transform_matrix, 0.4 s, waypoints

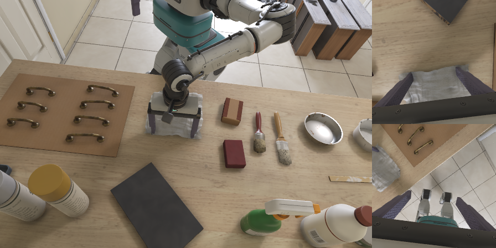R 365 69 251, 0 0 -100, 0 -100 0, 128. L 456 450 13, 0 0 -100, 71 -71 0, 120. Camera 728 748 666, -41 -37 -83, -75 65 8
right matrix: 1.000 0.000 0.002 0.365 0.000 -1.000 0.002 0.069 0.002 -0.002 -1.000 0.251; gripper: 0.128
left matrix: 0.705 0.709 -0.003 0.456 0.709 -0.705 -0.003 0.450 -0.004 0.000 -1.000 0.013; gripper: 0.120

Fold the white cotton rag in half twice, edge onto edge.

right matrix: 1.000 0.000 0.000 0.366 0.000 -1.000 0.001 0.070 0.000 -0.001 -1.000 0.250
left matrix: 0.711 0.703 -0.001 0.456 0.703 -0.711 0.005 0.451 0.003 -0.004 -1.000 0.007; gripper: 0.117
